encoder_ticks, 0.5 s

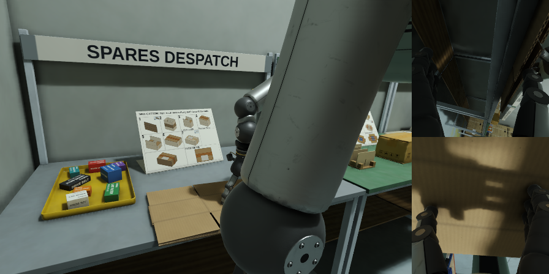R joints 70 17 -114 84 -57 -17 -104, 452 -79 848, 1 1 -100, -17 -99 -1, 126, tips 0 -76 145, 23 74 147, 0 74 147, -23 74 147. L joints 9 21 -112 46 71 9 -118, 334 78 762, 78 -59 -22, 17 -15 97, 126, tips 0 75 145, 23 -74 147, 0 -74 147, -23 -74 147. Torso joints 925. Base. Camera 17 515 1247, 70 -67 -25, -68 -73 3
2841,2247,746,3007,1400,1858,864,126,0,-76,145,23,74,147,0,74,147,-23,74,147,2152,2282,769,2571,2853,2149,709,126,0,75,145,23,-74,147,0,-74,147,-23,-74,147,925,0,0,2048

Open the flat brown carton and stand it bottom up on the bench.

2837,2242,743,2997,1403,1859,859,126,0,-76,145,23,74,146,0,74,147,-23,74,147,2160,2292,744,2674,2808,2067,628,126,0,75,144,23,-74,146,0,-74,147,-23,-74,147,925,0,0,2048
